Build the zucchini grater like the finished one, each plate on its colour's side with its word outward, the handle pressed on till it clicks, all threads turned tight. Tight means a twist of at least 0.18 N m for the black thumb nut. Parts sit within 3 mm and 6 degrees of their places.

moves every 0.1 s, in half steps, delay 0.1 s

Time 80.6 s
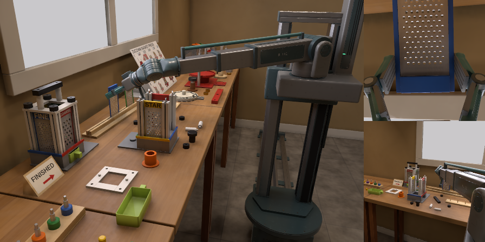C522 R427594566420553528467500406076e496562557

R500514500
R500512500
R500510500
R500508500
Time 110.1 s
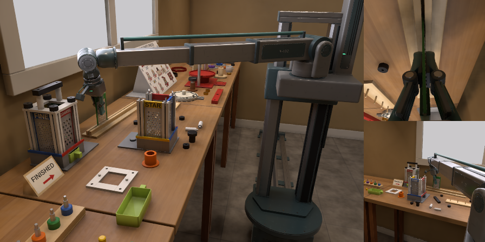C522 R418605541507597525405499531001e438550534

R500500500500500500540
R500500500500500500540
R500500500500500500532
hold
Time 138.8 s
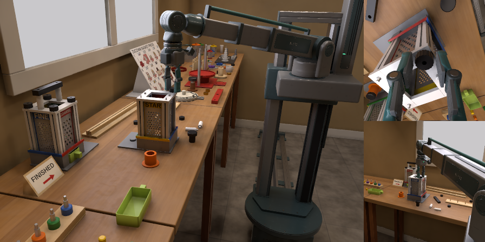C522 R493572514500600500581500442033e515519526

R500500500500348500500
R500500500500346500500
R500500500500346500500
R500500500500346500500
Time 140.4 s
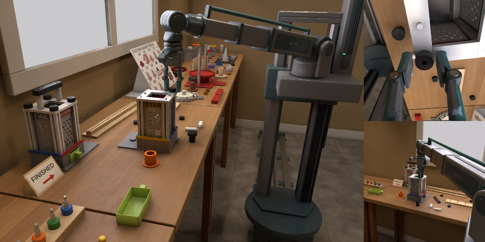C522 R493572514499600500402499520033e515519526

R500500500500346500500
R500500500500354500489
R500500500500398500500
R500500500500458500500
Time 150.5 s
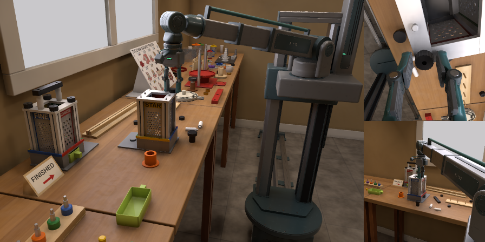C522 R493572514500600500405500531033e515520526

R500500500500354500500
R500500500500394500500
hold
R500500500500480500500
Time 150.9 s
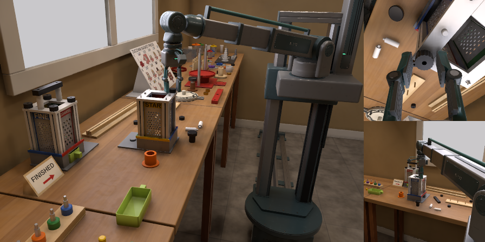C522 R493572514500600500410500457033e515520526

hold
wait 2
R500500500500504500485
R500500500500516500500
R500500500500558500500
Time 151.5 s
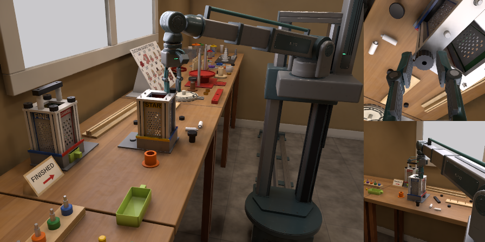C522 R493572514500600500412500453033e515520526

R500500500500602500500
R500500500500636500500
R500500500500650500500
R500500500500654500492
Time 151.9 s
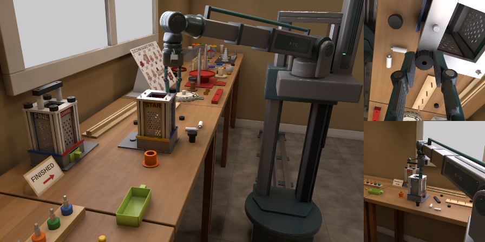C522 R493572514500600500400500498024e515520526

R500500500500654500500
R500500500500654500500
R500500500500654500500
R500500500500654500500
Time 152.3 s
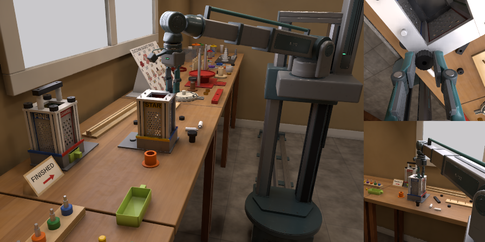C522 R493572514500600500436500577024e515520526

R500500500500654500500
R500500500500654500500
R500500500500654500500
R500500500500654500500
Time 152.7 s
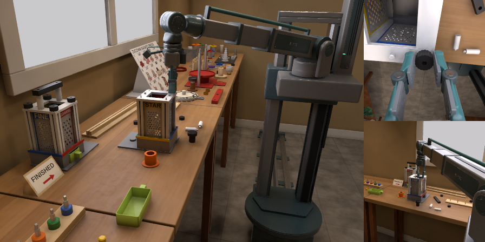C522 R493572514500600500520500598024e515520526

R500500500500654500500
R500500500500656500500
R500500500499652501500
R500500500500636500500
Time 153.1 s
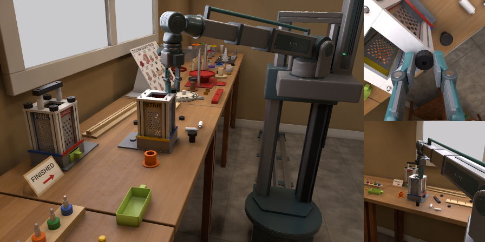C522 R493573514500600500589500546024e515520526

R500500500500614500500
R500500500500590500500
R500500500500570500500
R500500500500552500500
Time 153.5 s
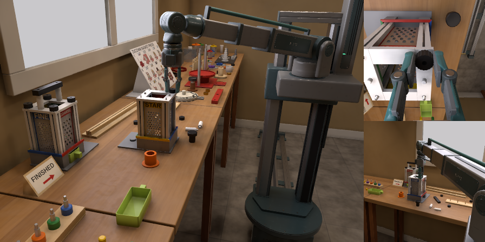C522 R493573514500600500597500476024e515520526

R500500500500540500500
hold
R500500500500514500500
hold
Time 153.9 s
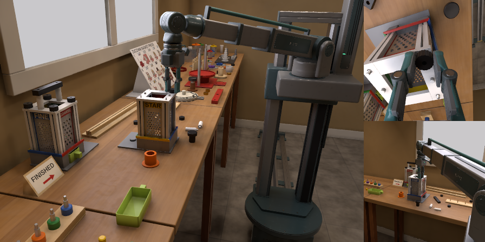C522 R493573514500600500588500453024e515520526

hold
hold
R500500500500502500514
hold
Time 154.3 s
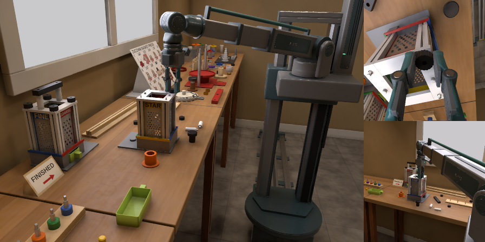C522 R493573514500600500587500451024e515520526

hold
hold
R500496500
R500480500
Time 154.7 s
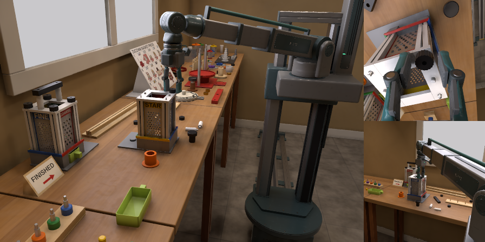C522 R493573514500600500587500451039e515520526

R499462501500498500504
R492456515500484500500
R482464533500468500500
R467478558500442500500
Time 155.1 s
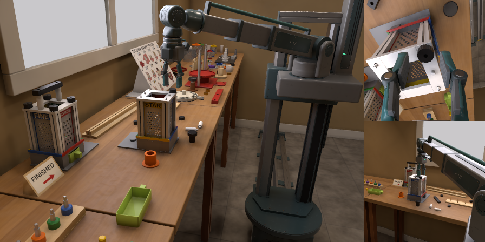C522 R492567515500600500589500455043e514516526

R453490579500422500500
R441514595500406500500
R433538601500398500500
R426566596500394500500
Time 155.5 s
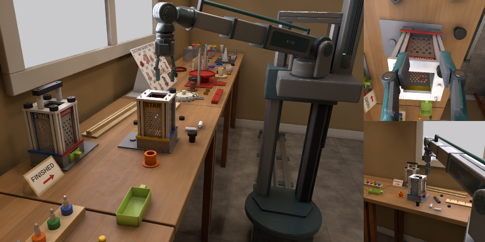C522 R484566528500600500600500498043e508514536

R425586589501392501500
R423600579501392501500
R424608574501392501500
R424612565500392500500
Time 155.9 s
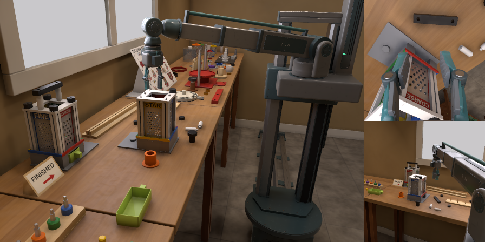C522 R471581543500600500582500557043e497525549

R426614558500392500500
R432608553500398500500
R439598546501406501500
R450582538501420501500
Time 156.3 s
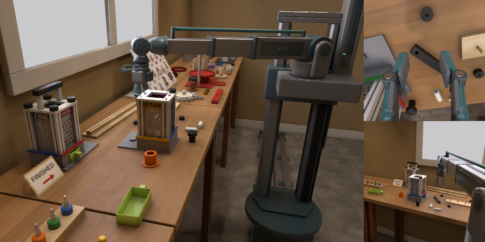C522 R459599553500600500535500594043e484541558

R461568528501436501500
R475556517500460500500
R487544509500480500500
R497530503
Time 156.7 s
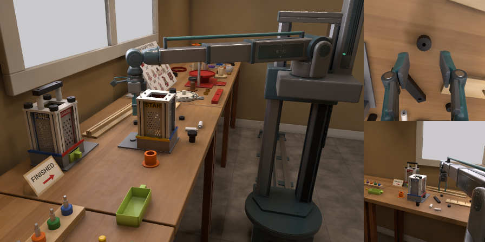C522 R452611557500600500501500600043e477552562

R500514500
hold
hold
R499518499
R497536497
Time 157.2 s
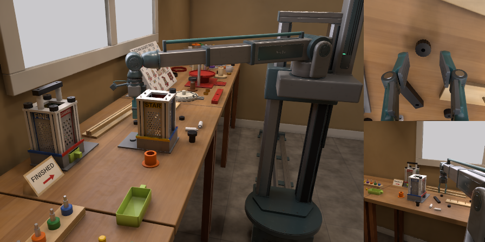C522 R452614557500600500499500600043e477556563

R497546497
R499542499
R500526500
R500512500
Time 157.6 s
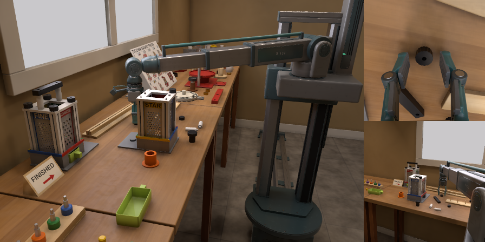C522 R452620557500600500499500600043e476561562

hold
R500502500500500500476
hold
hold
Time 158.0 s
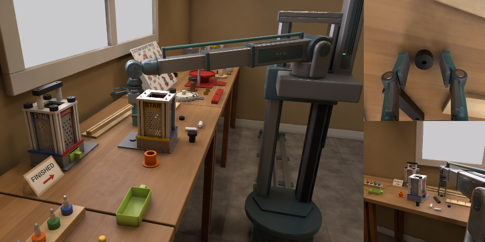C522 R452622557500600500499500600043e476563562

hold
hold
hold
hold
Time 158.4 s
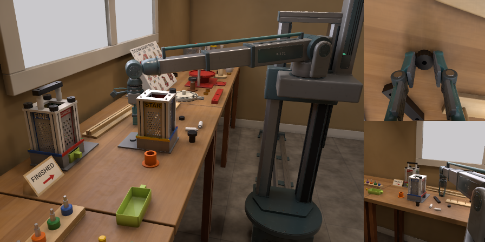C522 R452622557500600500499500600024e476563562

R500500500500500500493
R500500500500500500504
hold
hold
hold
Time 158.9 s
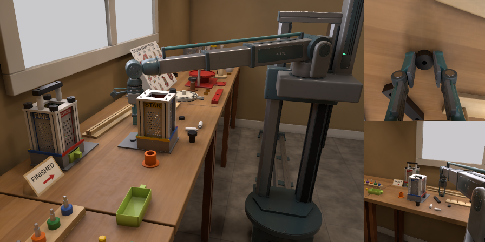C522 R452622557500600500499500600024e476563562

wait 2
R501482499500494500500
R503464494500488500500
R512438486500468500500
R519420477500448500500
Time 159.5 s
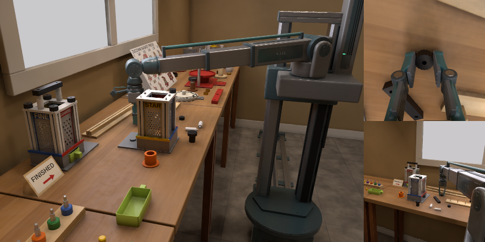C522 R452620557500600500497500600024e476561562

R530400467500424500500
R535384459500410500500
R540374452500400500500
R540368446500398500500
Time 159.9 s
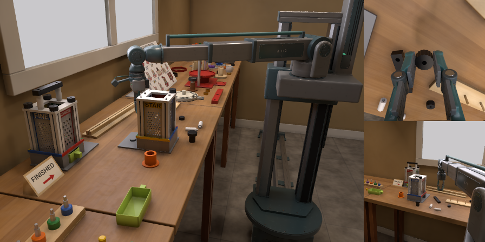C522 R456604552500600500460500592024e481547558

R542370442500396500500
R541374438500396500500
R540384425500394500500
R537398414500396500500
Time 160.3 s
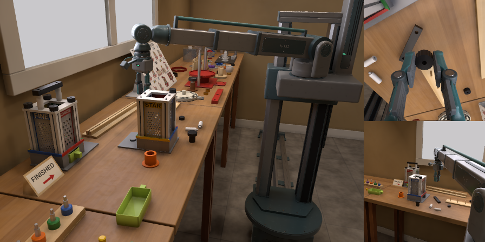C522 R463582543499600500415499553024e487528550

R532426405501402499500
R528452406501412499500
R519476417500426497500
R514490433499442499500
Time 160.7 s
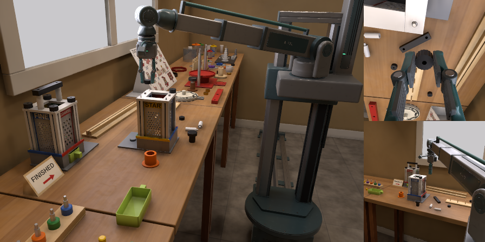C522 R469568528499600501400499498024e492515537

R507510458499464499500
R504522480
R500522494
hold
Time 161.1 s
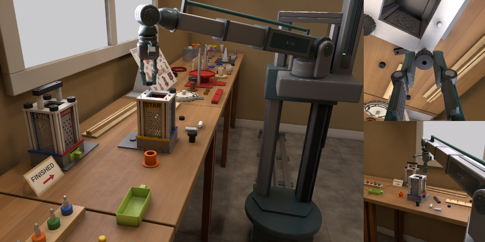C522 R471568519500600501404500471024e493515529

hold
hold
R500502500
R500504500
R500508500
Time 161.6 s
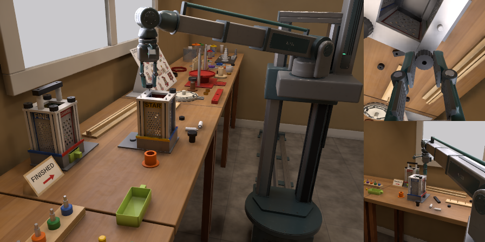C522 R471569519500600500404500471024e493517529

R500510500
R500510500
R500510500
R500510500
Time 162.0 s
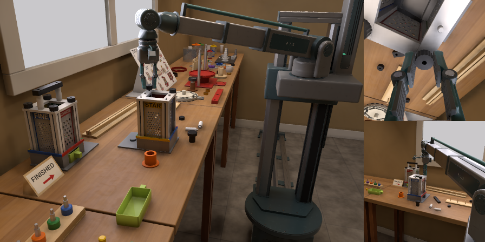C522 R471571519500600500404500471024e493518529

R500508500
R500500500
hold
hold
hold
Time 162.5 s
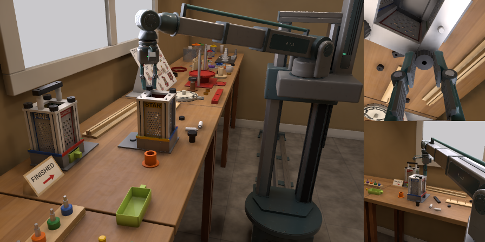C522 R471571519500600500404500471024e493518529

hold
hold
R500500500500548500500
R500500500500598500500
R500500500500636500500
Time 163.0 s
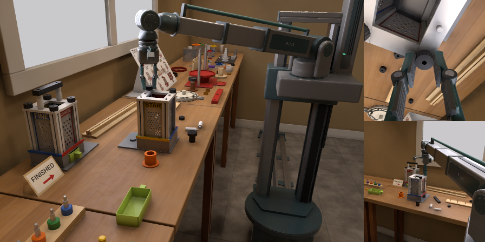C522 R471571519500600500401500484024e493518529

R500500500500648500500
R500500500500650500500
R500500500500650500500
R500500500500650500500
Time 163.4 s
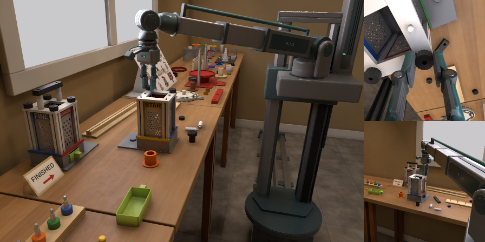C522 R471571519500600500422500563024e493518529

R500500500500652500500
R500500500501652501500
R500500500501652501500
R500500500500650500500
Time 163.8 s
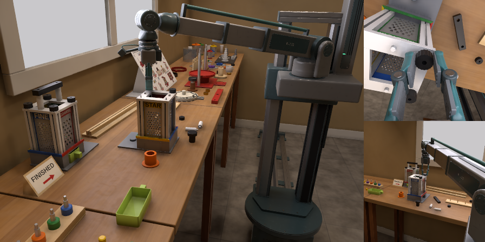C522 R471571519500600500499500600024e493519529

R500500500501650499500
R500500500501652499500
R500500500501652499500
R500500500503652500500
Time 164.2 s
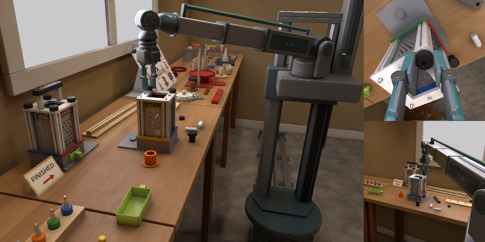C522 R471571519500600500576500565024e493519529

R500500500503652500500
R500500500501652499500
R500500500500650500500
R500500500500650500500
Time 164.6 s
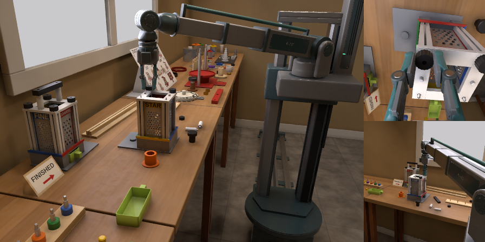C522 R471571519501600501598499482024e493519529

R500500500500642500510
R500500500500600500509
R500500500500542500500
R500500500500464500500
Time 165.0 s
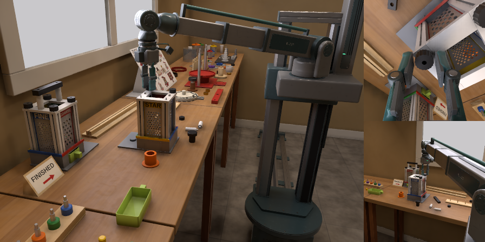C522 R471572519501600500561500421033e493519529

R500500500500402500500
R500500500500364500500
R500500500500350500500
R500500500500346500500
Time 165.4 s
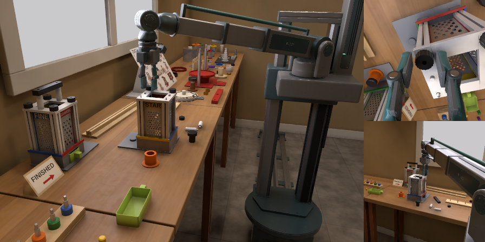C522 R471572519501600501593500463033e493519529

R500500500500346500500
R500500500499346499500
R500500500499346499500
R500500500499346499500
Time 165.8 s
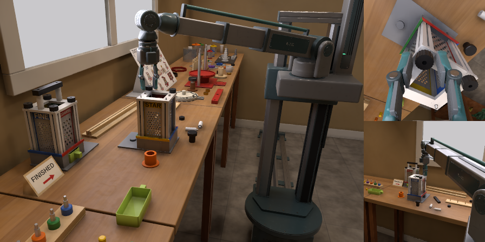C522 R471571519500600501587499549033e493519529

R500500500500346500500
R500500500500346500500
R500500500500346500500
R500500500499346499500
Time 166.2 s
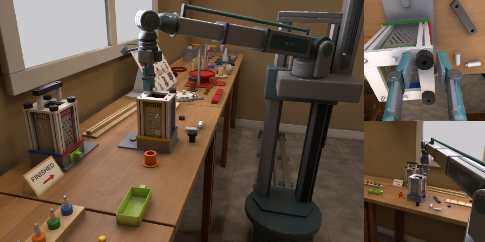C522 R471572519500600501516499599033e493519529

R500500500499346499500
R500500500499346499500
R500500500500346500500
R500500500500346500500
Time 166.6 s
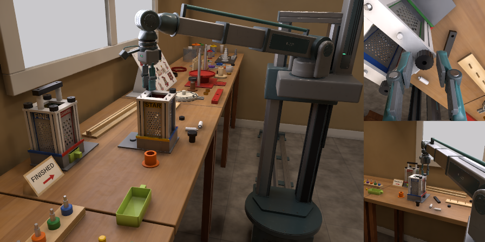C522 R471572519500600500433500574033e493519529

R500500500500346500500
R500500500500346500500
R500500500500346500500
R500500500500346500500
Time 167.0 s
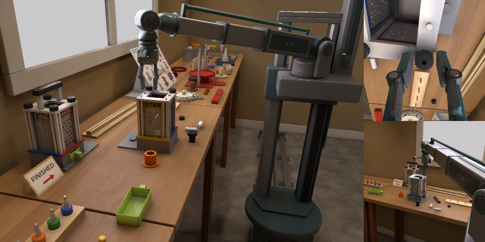C522 R471572519500600500400500494033e493519529

R500500500499346499500
R500500500499346499500
R500500500499354499488
R500500500500398500500
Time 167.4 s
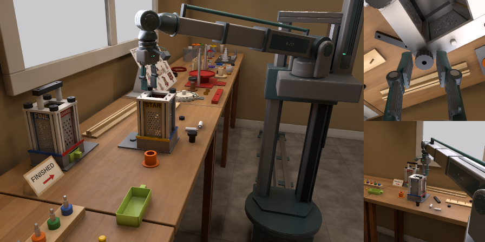C522 R471571519501600500442500418033e493519529

R500500500500458500500
R500500500500536500500
R500500500500598500500
R500500500501636501500
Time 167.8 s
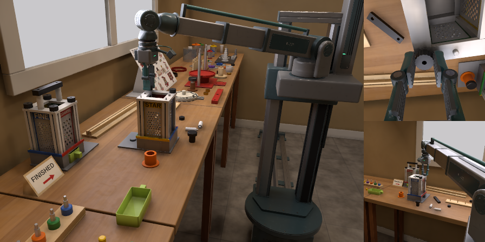C522 R471571519501600500458500409025e493519529

R500500500501650501500
R500500500501654501500
R500500500500654500500
R500500500500654500500
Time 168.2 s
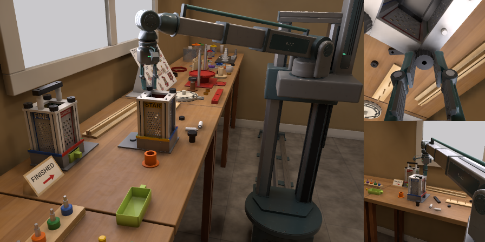C522 R471572519500600500404500472025e493519529

R500500500500654500500
R500500500501654501500
R500500500501654501500
R500500500501654501500
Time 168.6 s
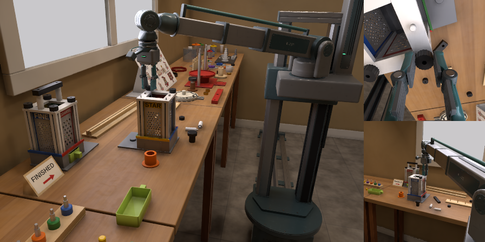C522 R471572519500600500418500558025e493519529

R500500500501654501500
R500500500500654500500
R500500500500654500500
R500500500500656500500
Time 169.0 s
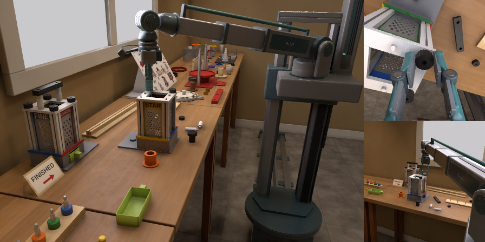C522 R471572519500600500494500600025e493519529

R500500500501656501500
R500500500501654501500
R500500500500654500500
R500500500500654500500
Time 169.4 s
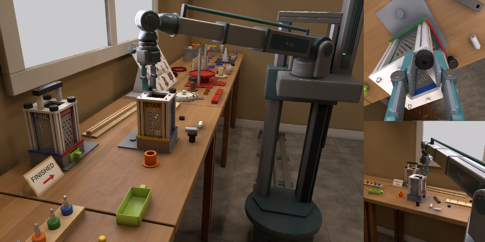C522 R471572519500600500574500567025e494519529

R500500500500654500500
R500500500500654500500
R500500500500654500500
R500500500500654500500
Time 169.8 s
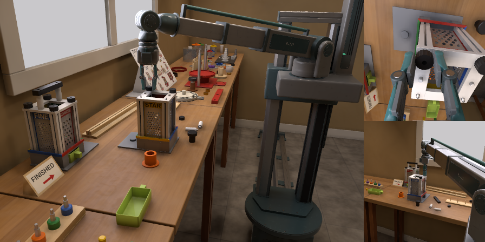C522 R471572519500600500599500484025e493519529

R500500500500646500500
R500500500500606500500
hold
R500500500500520500500
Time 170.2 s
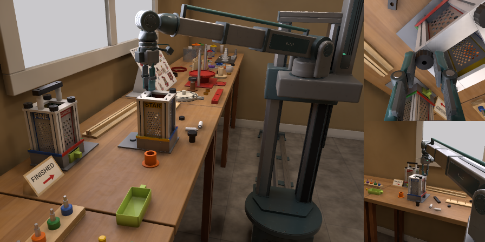C522 R471572519500600500561500420025e493519529

hold
hold
hold
R500500500500496500510
R500500500500484500508
